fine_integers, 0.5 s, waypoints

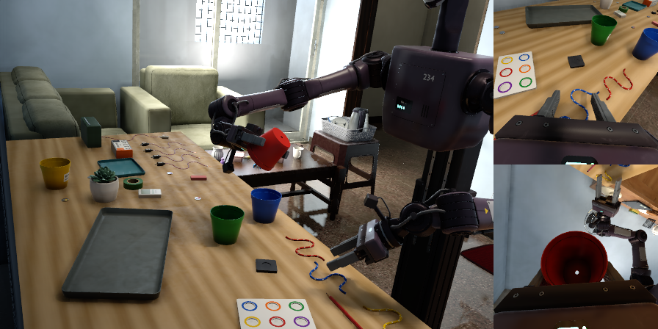R 618 -11 265, -11 99 11, -89 -4 -46, 78. L 568 211 64, 52 -56 -64, -74 -68 0, 60. Base. Camera 1270 894 607, -51 -79 -33, -85 51 9
61820,-1116,26465,-13501,7250,9688,7839,56822,21078,6372,23577,-10338,10978,5988,0,0,0

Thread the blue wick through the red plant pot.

61608,-1162,26556,-13510,7244,9682,7541,56651,21025,6477,23578,-10341,10979,5988,4,10,-1
